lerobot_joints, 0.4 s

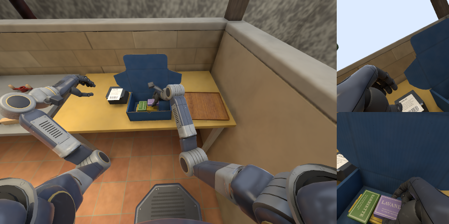R joints -31 42 16 75 4 -71 25, 609 72 82, -1 51 -86, 100 0 -1, 26, tips 15 19 124, 15 75 125, 6 45 63, -10 42 56, -22 41 51. L joints 27 40 17 98 49 -90 -30, 555 353 232, 52 -31 -80, -81 11 -57, 27, tips 15 -26 125, 21 -67 126, 4 -68 125, -12 -68 122, -28 -70 109. Torso joints 506. Base. Head -2 50. Camera 111 -1 582, 63 -3 -77, -4 -100 0
{"right_j1.pos": -31.2, "right_j2.pos": 42.0, "right_j3.pos": 16.1, "right_j4.pos": 74.5, "right_j5.pos": 3.8, "right_j6.pos": -70.8, "right_j7.pos": 25.4, "right_grip.pos": 27, "right_thumb_x.pos": 15.2, "right_thumb_y.pos": 19.1, "right_thumb_z.pos": 124.1, "right_index_x.pos": 15.2, "right_index_y.pos": 74.8, "right_index_z.pos": 125.2, "right_middle_x.pos": 6.3, "right_middle_y.pos": 44.9, "right_middle_z.pos": 63.2, "right_ring_x.pos": -10.3, "right_ring_y.pos": 42.2, "right_ring_z.pos": 56.0, "right_little_x.pos": -21.9, "right_little_y.pos": 41.4, "right_little_z.pos": 50.6, "left_j1.pos": 27.2, "left_j2.pos": 39.6, "left_j3.pos": 17.1, "left_j4.pos": 98.5, "left_j5.pos": 49.5, "left_j6.pos": -89.5, "left_j7.pos": -29.7, "left_grip.pos": 28, "left_thumb_x.pos": 14.9, "left_thumb_y.pos": -25.7, "left_thumb_z.pos": 124.8, "left_index_x.pos": 21.0, "left_index_y.pos": -67.2, "left_index_z.pos": 125.9, "left_middle_x.pos": 4.1, "left_middle_y.pos": -67.5, "left_middle_z.pos": 125.2, "left_ring_x.pos": -12.5, "left_ring_y.pos": -67.7, "left_ring_z.pos": 121.7, "left_little_x.pos": -27.6, "left_little_y.pos": -70.2, "left_little_z.pos": 109.4, "t1.pos": 505.5, "forward.pos": 0.0, "left.pos": 0.0, "turn_left.pos": 0.0, "pan.pos": -2.5, "tilt.pos": 50.4}

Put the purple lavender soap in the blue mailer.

{"right_j1.pos": -31.5, "right_j2.pos": 40.1, "right_j3.pos": 16.1, "right_j4.pos": 71.9, "right_j5.pos": 4.5, "right_j6.pos": -66.1, "right_j7.pos": 24.8, "right_grip.pos": 11, "right_thumb_x.pos": 16.1, "right_thumb_y.pos": 32.9, "right_thumb_z.pos": 121.5, "right_index_x.pos": 16.8, "right_index_y.pos": 60.2, "right_index_z.pos": 122.3, "right_middle_x.pos": 6.3, "right_middle_y.pos": 44.9, "right_middle_z.pos": 63.1, "right_ring_x.pos": -10.1, "right_ring_y.pos": 42.0, "right_ring_z.pos": 56.3, "right_little_x.pos": -21.4, "right_little_y.pos": 41.0, "right_little_z.pos": 50.9, "left_j1.pos": 27.2, "left_j2.pos": 39.6, "left_j3.pos": 17.1, "left_j4.pos": 98.5, "left_j5.pos": 49.5, "left_j6.pos": -89.6, "left_j7.pos": -29.7, "left_grip.pos": 28, "left_thumb_x.pos": 15.0, "left_thumb_y.pos": -25.8, "left_thumb_z.pos": 124.8, "left_index_x.pos": 20.9, "left_index_y.pos": -67.2, "left_index_z.pos": 125.9, "left_middle_x.pos": 4.1, "left_middle_y.pos": -67.9, "left_middle_z.pos": 125.4, "left_ring_x.pos": -12.5, "left_ring_y.pos": -67.6, "left_ring_z.pos": 121.7, "left_little_x.pos": -27.5, "left_little_y.pos": -70.8, "left_little_z.pos": 109.4, "t1.pos": 505.6, "forward.pos": 0.0, "left.pos": 0.0, "turn_left.pos": 0.0, "pan.pos": -2.6, "tilt.pos": 50.4}
